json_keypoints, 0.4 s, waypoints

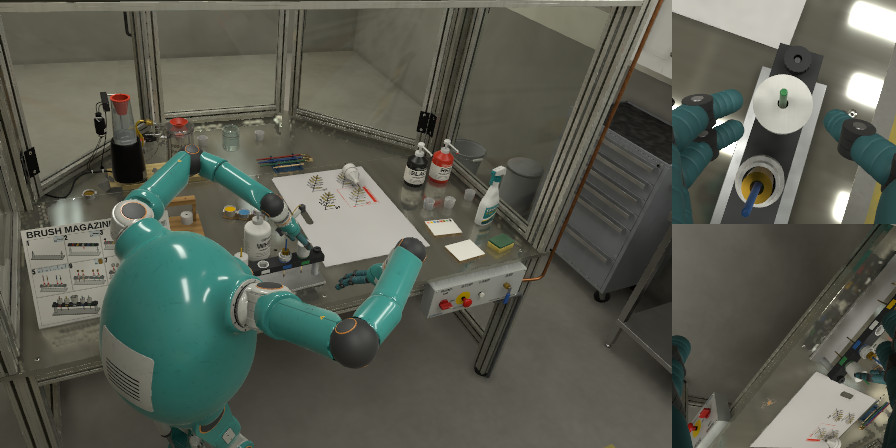R 243 -380 344, 5 41 -91, -20 90 39, 126, tips 0 -75 146, 12 74 147, -12 74 147. L 507 9 178, 54 -14 -83, -26 -97 -1, 55, tips 0 36 145, 12 -35 147, -12 -36 146. Base. Camera -732 -820 1334, 71 40 -58, 56 -82 11
{"right": {"points": [237.5, -429.4, 453.6, 257.7, -446.1, 315.5, 228.4, -314.9, 372.8], "thumb": [0.0, -74.9, 145.6], "index": [11.5, 73.7, 146.7], "middle": [-11.5, 73.7, 146.7]}, "left": {"points": [442.4, 25.2, 277.6, 497.2, -27.3, 177.4, 516.5, 45.1, 178.1], "thumb": [0.0, 36.4, 145.2], "index": [11.5, -35.4, 146.7], "middle": [-11.5, -35.8, 146.3]}, "base": [0.0, 0.0, 0.000]}

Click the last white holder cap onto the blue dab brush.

{"right": {"points": [237.3, -429.5, 453.7, 257.4, -446.2, 315.7, 228.2, -314.9, 372.9], "index": [11.5, 73.6, 146.8], "middle": [-11.5, 73.6, 146.8]}, "left": {"points": [425.1, 62.2, 326.1, 484.2, 15.5, 224.8, 498.9, 92.4, 228.2], "thumb": [0.0, 38.4, 145.2], "index": [11.5, -37.5, 146.7], "middle": [-11.5, -36.8, 146.3]}, "base": [0.0, 0.1, 0.000]}
